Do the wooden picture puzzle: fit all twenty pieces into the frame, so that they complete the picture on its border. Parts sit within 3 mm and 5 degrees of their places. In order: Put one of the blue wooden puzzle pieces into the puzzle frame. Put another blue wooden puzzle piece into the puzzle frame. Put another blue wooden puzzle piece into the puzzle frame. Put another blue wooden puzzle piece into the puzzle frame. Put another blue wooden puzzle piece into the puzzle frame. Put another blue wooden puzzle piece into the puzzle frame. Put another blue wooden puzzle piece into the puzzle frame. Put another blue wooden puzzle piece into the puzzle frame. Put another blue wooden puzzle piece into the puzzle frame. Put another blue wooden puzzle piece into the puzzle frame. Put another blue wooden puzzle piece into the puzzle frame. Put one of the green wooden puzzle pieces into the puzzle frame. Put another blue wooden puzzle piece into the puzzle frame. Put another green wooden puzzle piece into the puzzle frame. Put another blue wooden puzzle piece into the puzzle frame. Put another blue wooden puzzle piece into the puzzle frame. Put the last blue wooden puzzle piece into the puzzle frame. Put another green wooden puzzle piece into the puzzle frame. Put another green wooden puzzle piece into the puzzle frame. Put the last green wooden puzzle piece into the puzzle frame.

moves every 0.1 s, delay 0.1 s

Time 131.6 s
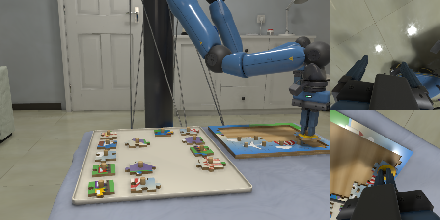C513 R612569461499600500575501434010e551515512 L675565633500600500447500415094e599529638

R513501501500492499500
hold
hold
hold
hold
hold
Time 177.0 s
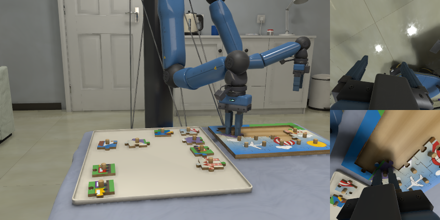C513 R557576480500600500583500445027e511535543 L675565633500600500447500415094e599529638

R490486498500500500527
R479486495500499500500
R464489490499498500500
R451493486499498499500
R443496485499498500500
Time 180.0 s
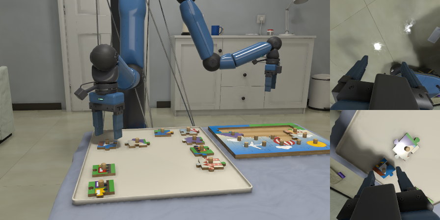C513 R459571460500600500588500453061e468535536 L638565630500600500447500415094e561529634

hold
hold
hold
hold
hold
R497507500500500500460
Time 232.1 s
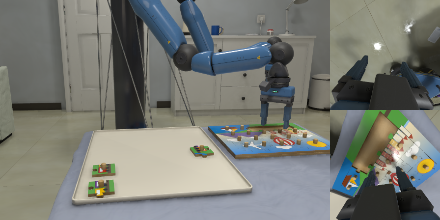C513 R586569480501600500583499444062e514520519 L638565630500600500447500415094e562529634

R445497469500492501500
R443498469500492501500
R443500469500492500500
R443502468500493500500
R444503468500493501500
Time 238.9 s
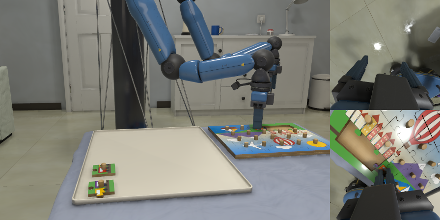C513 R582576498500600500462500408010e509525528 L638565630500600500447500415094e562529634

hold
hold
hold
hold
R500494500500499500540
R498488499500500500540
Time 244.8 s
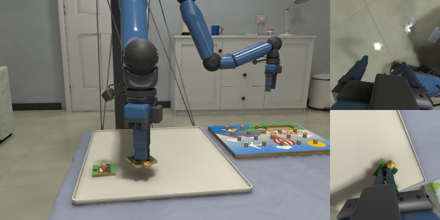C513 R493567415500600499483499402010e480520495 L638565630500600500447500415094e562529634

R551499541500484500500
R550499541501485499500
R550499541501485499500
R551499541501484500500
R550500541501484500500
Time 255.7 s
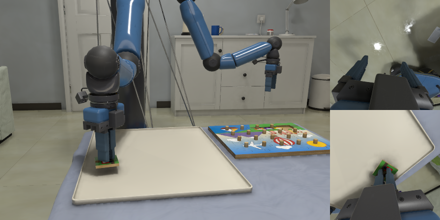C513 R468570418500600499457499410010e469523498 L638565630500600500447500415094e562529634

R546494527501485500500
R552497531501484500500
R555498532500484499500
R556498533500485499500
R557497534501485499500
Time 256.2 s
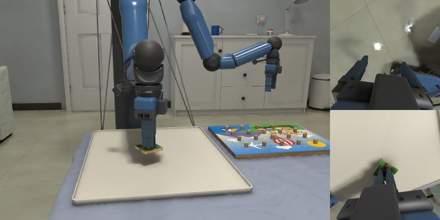C513 R497567435500600499485499401010e478529511 L638565630500600500447500415094e562529634

R557498533501485500500
R556499533500485500500
R556499533500484499500
R557499533501484499500
R557500533501485499500
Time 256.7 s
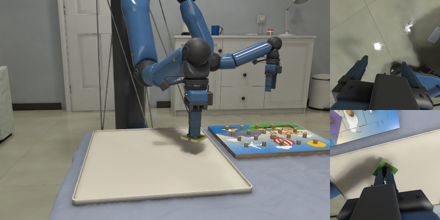C513 R528567454500600499515500401010e487530518 L638565630500600500447500415094e562529634

R557500533500485499500
R556500533500485500500
R557500533501485500500
R557501533501484499500
R557501532500484499500
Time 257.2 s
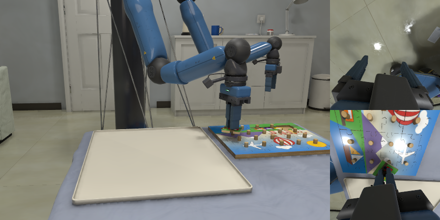C513 R560567472499600500544500410010e499527521 L638565630500600500447500415094e562529634

R557501533500485499500
R557501533500485499500
R557502533500485499500
R557502532500485499500
R555502531500485500500
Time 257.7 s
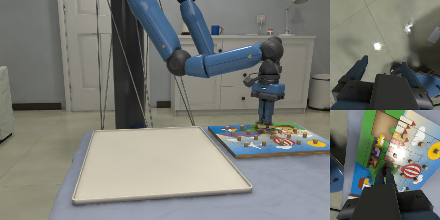C513 R591568491500600499568500427010e519518523 L638565630500600500447500415094e562529634

R551503529501486500500
R539502522501490499500
R525501514500493499500
R512501506
R504500502
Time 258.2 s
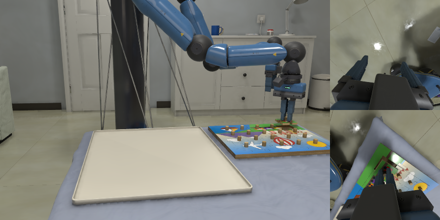C513 R609570502500600500580500440010e533507525 L638565630500600500447500415094e562529634

hold
hold
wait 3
R500505499
R500510500
R500509500
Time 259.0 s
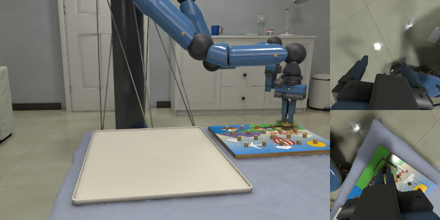C513 R609572502500600500580500440010e534507525 L638565630500600500447500415094e562529634

R500507500
R500505500
R499503500
R500501500
hold
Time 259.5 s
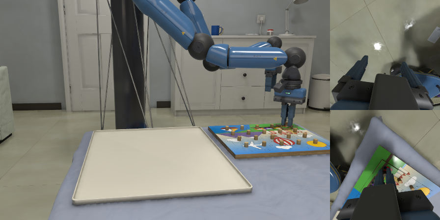C513 R609574502500600500580500440010e534506525 L638565630500600500447500415094e562529634

hold
hold
R499501501
R499501500
hold
R500499499
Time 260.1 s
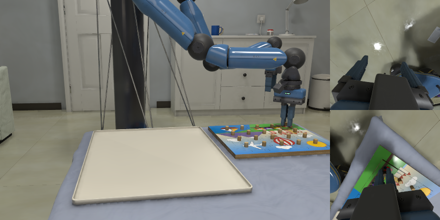C513 R609575502500600500580500440010e533507525 L638565630500600500447500415094e562529634

R501499499
hold
R501499501
hold
R500500501500501500500
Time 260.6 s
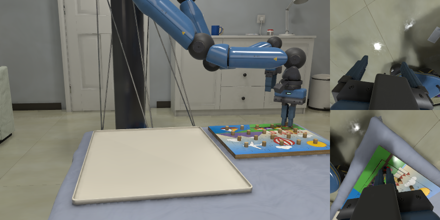C513 R610574501500600500580500440010e534506525 L638565630500600500447500415094e562529634

hold
R499500500500499499500
hold
R500500500500500500500
hold
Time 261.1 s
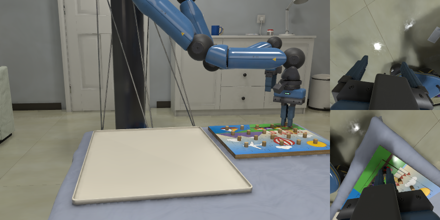C513 R609575502500600500580500440010e533507525 L638565630500600500447500415094e562529634

hold
R499502500
R499505500
hold
hold
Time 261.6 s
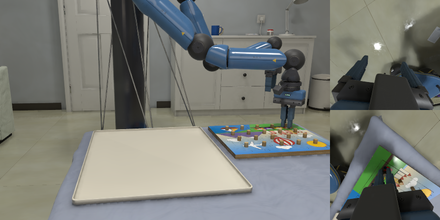C513 R609576502500600500580500440010e533507525 L638565630500600500447500415094e562529634

R500500500500500500510
hold
hold
hold
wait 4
R500492500500500500540
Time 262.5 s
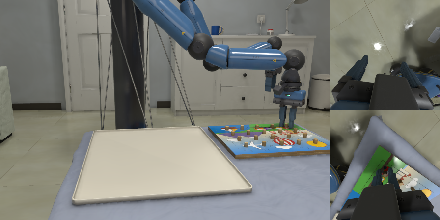C513 R609576502500600500580500440020e534507525 L638565630500600500447500415094e562529634

R499484499500500500540
R493480495500502500540
R485479490500504500540
R473481484500506500540
R463484478500509500539
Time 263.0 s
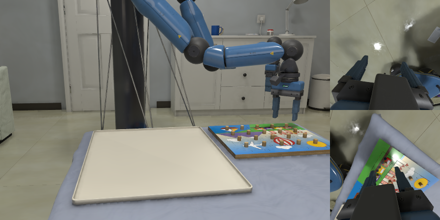C513 R605567498501600500577499437060e530510525 L638565630500600500447500415094e562529634

R458485474500511501500
R456485473500511501500
R455486473500511500500
R455486472500512500500
R456486471498512498500
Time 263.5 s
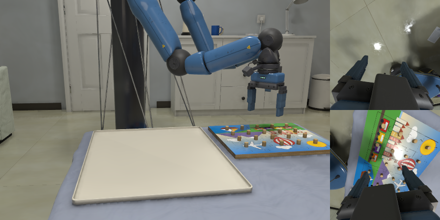C513 R579557483501600500561499421094e511522521 L638565630500600500447500415094e562529634

R457487471496511495500
R457489471495511493500
R456490471495511494500
R456491471496511496500
R457492471496512497500
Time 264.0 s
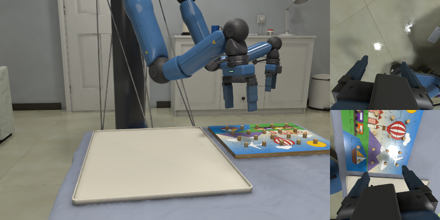C513 R554551466511599490542486410094e495529521 L638565630500600500447500415094e562529634

R457493471496512498500
R456494472497511498500
R457496473498510499500
R461498476499510500500
R470498481499508501500
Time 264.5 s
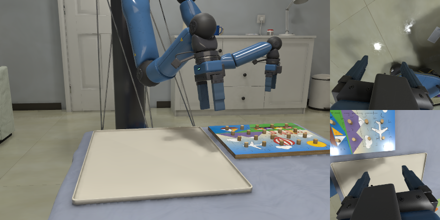C513 R531549451512598483521481404094e486531520 L638565630500600500447500415094e562529634

R480499488499505501500
R490499494
R497500498500501500500
hold
hold
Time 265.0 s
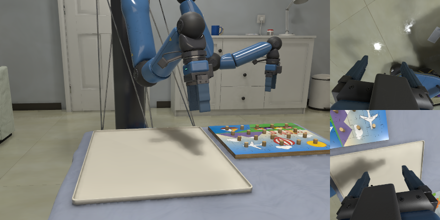C513 R525548448511598482517481403094e485531519 L638565630500600500447500415094e562529634

hold
hold
hold
hold
hold
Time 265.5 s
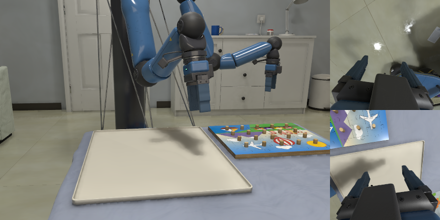C513 R525548448510598482517480403094e485531519 L638565630500600500447500415094e562529634

hold
hold
hold
hold
hold
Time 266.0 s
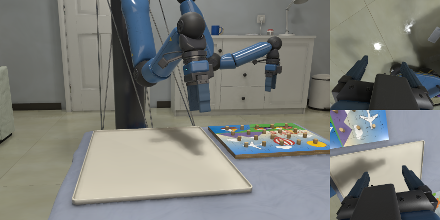C513 R525548448510598482517480403094e485531519 L638565630500600500447500415094e562529634

done
